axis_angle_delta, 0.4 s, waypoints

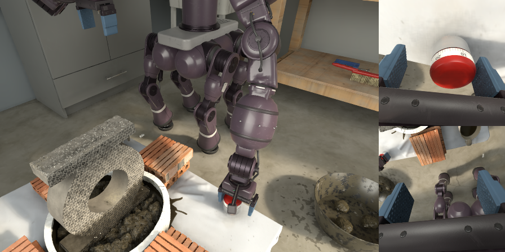R 621 103 568, 0 0 -100, 0 -100 0, 94. L 508 534 50, -1 0 -100, 14 -99 0, 94. Camera 1028 761 748, -63 -52 -58, -64 77 0

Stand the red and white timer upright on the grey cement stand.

right position: 0.0 0.0 0.0
left position: -0.3 -1.8 0.0; rotation: 0.78 0.15 0.61 0.1
